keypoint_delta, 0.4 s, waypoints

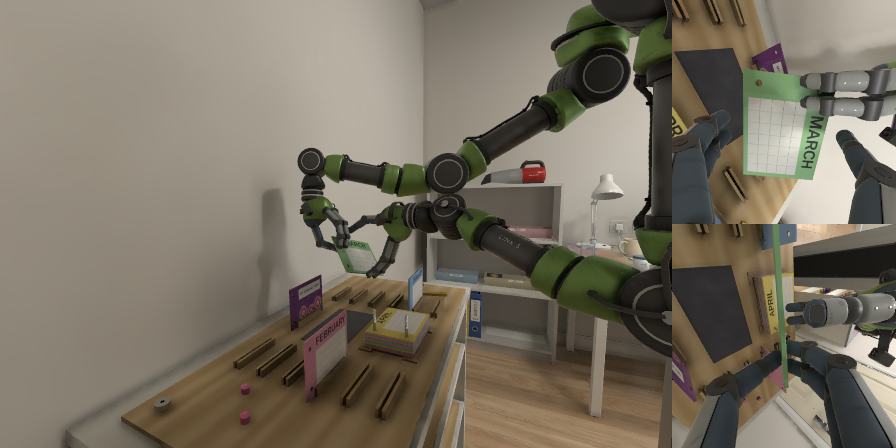R 3 140 758, 49 71 -51, 65 -68 -33, 0, tips 0 -9 144, 12 7 146, -12 6 146. L 63 155 761, -67 63 39, -34 -73 60, 117, tips 0 68 146, 12 -66 147, -12 -66 147. Base. Camera 357, 0 11 99, 100 3 0

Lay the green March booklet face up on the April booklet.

R500500500t500514493i500487493m500489495 L480512507507508504503498504t500500500i500500500m500500500 B500500500
